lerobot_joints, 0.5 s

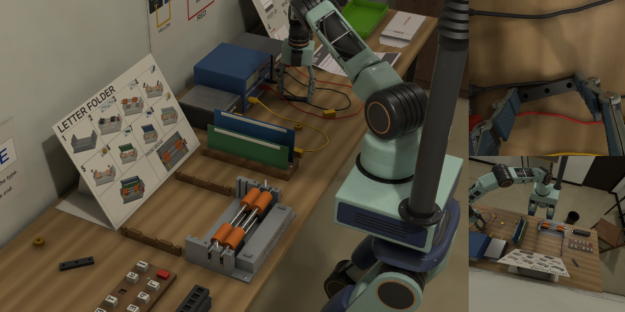R joints 31 68 -34 63 37 58 7, 461 -476 21, 1 -1 -100, -96 -28 0, 77. Torso joints 372. Base. Camera -250 1302 1150, 38 -72 -58, -89 -46 0
{"j1.pos": 31.2, "j2.pos": 67.6, "j3.pos": -33.6, "j4.pos": 63.2, "j5.pos": 36.8, "j6.pos": 58.4, "j7.pos": 7.1, "grip.pos": 56, "t1.pos": 372.4, "forward.pos": 0.0, "left.pos": 0.0, "turn_left.pos": 0.0}

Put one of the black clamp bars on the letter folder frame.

{"j1.pos": 24.6, "j2.pos": 52.5, "j3.pos": -32.4, "j4.pos": 80.4, "j5.pos": 31.2, "j6.pos": 55.7, "j7.pos": -6.4, "grip.pos": 49, "t1.pos": 372.4, "forward.pos": 0.0, "left.pos": 0.0, "turn_left.pos": 0.0}
